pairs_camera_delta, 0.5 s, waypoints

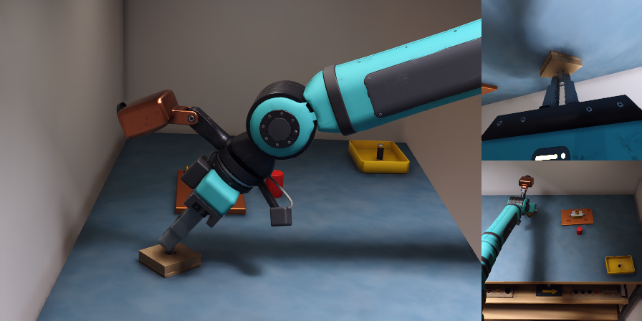R -92 102 1066, -65 68 34, -16 31 -94, 11. Camera 1278, 4 -95 -32

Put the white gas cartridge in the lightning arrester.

position x=+11 y=-82 z=+25 rotation rx=-0.1 ry=+3.0 rz=+0.9 grip=-11
